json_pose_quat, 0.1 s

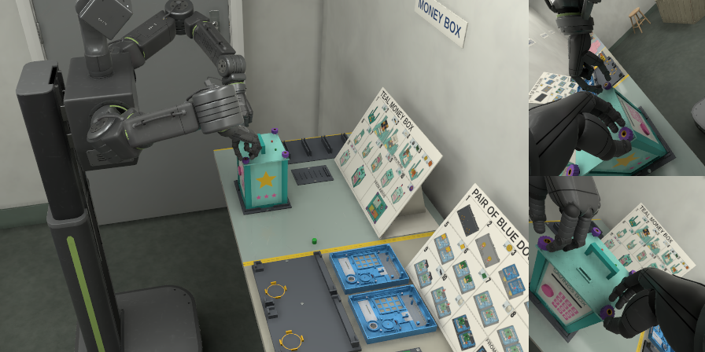R 415 -72 197, -1 -1 -100, 99 17 -1, 19, tips 11 23 104, 20 56 105, 4 54 105, -8 35 48, -18 35 44. L 415 68 197, 0 1 -100, -7 100 1, 19, tips 12 -23 105, 20 -55 106, 4 -55 105, -8 -34 48, -19 -34 44. Base. Camera 198 -1426 1092, 16 80 -58, 98 -21 -2
{"right": {"position": [0.415, -0.072, 0.197], "rotation": [0.000, -0.645, -0.764, 0.006], "gripper": 0.019, "thumb": [0.011, 0.023, 0.104], "index": [0.020, 0.056, 0.105], "middle": [0.004, 0.054, 0.105], "ring": [-0.008, 0.035, 0.048], "little": [-0.018, 0.035, 0.044]}, "left": {"position": [0.415, 0.068, 0.197], "rotation": [0.001, -0.035, 0.999, 0.006], "gripper": 0.019, "thumb": [0.012, -0.023, 0.105], "index": [0.020, -0.055, 0.106], "middle": [0.004, -0.055, 0.105], "ring": [-0.008, -0.034, 0.048], "little": [-0.019, -0.034, 0.044]}, "base": [0.000, 0.000, 0.000]}

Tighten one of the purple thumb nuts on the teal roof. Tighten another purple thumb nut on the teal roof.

{"right": {"position": [0.415, -0.073, 0.198], "rotation": [0.002, -0.451, -0.892, 0.006], "gripper": 0.027, "thumb": [0.012, 0.020, 0.104], "index": [0.020, 0.059, 0.105], "middle": [0.004, 0.059, 0.105], "ring": [-0.008, 0.034, 0.051], "little": [-0.018, 0.034, 0.047]}, "left": {"position": [0.413, 0.066, 0.198], "rotation": [-0.002, -0.271, 0.963, 0.005], "gripper": 0.028, "thumb": [0.013, -0.019, 0.105], "index": [0.019, -0.060, 0.106], "middle": [0.004, -0.060, 0.105], "ring": [-0.008, -0.034, 0.052], "little": [-0.018, -0.034, 0.046]}}
